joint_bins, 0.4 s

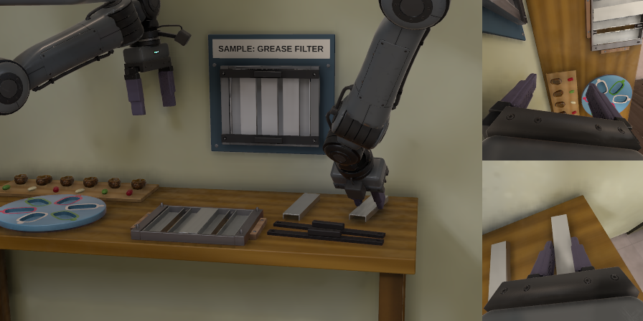R joints 12 69 -68 95 16 -31 -95, 436 -469 24, 69 -16 -70, -22 -97 0, 33. L joints 20 -10 -33 94 21 -114 87, 463 -22 200, -1 -11 -99, -95 31 -3, 94. Torso joints 588. Camera -1105 -565 460, 95 22 -23, 22 -98 -2

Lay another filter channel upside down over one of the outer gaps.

125 151 130 172 125 111 125 85 128 128 128 129 128 128 128 255 128
